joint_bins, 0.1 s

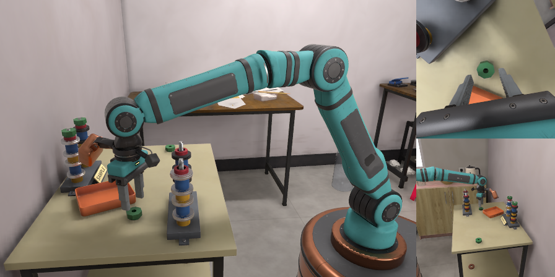R joints -20 27 76 0 76 41, 869 292 54, 0 0 -100, 36 93 0, 53. Camera 669 1002 489, 0 -94 -35, -100 0 -1

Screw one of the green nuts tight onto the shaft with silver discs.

128 128 130 128 125 128 122
